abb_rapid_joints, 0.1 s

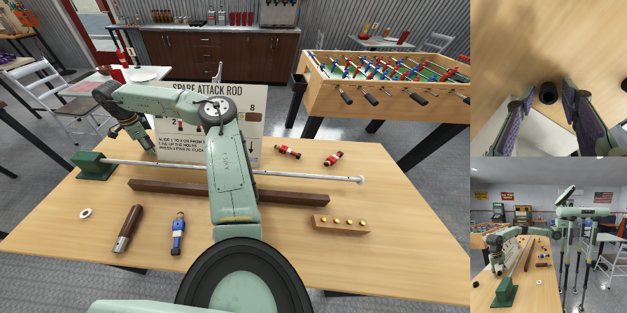R joints -8 103 -94 74 -80 93 -50, 672 419 22, 5 -6 -100, 76 65 0, 43. Torso joints 605. Base. Camera 235 8 494, 67 7 -74, 10 -99 0
MoveAbsJ [-7.8,102.7,-93.9,73.9,-80.3,92.8,-49.7], vmax, fine, tool0;
g_MoveTo 43.4;
Set_torso [605.1];
Set_base [0.0,0.0,0.0];

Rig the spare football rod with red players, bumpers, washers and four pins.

MoveAbsJ [-7.9,102.7,-93.9,73.9,-80.3,92.8,-49.7], vmax, fine, tool0;
g_MoveTo 19.8;
Set_base [0.0,-0.1,0.0];
